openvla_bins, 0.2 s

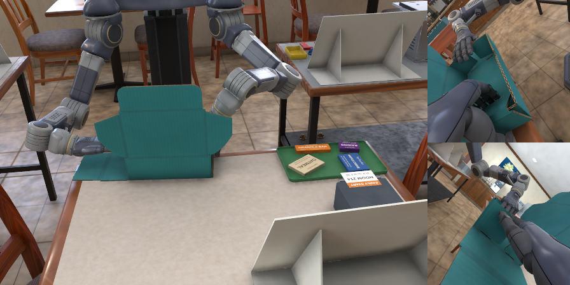R -268 68 1255, 58 74 34, 81 -54 -23, 31, tips 56 104 74, 22 145 95, 4 153 103, -17 145 97, -40 125 83. L -26 31 1261, 8 88 48, 99 -10 2, 56, tips 15 -12 125, 21 -83 126, 4 -82 126, -13 -82 122, -27 -84 109. Base. Camera 1428, -4 -87 -50

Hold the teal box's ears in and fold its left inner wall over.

128 129 129 127 128 128 79 128 128 128 128 128 127 128 129 127 128 128 128 128 128 128 129 125 120 114 133 139 159 128 128 128 128 127 128 128 128 128 128 128 128 128 128 128 128 128 128
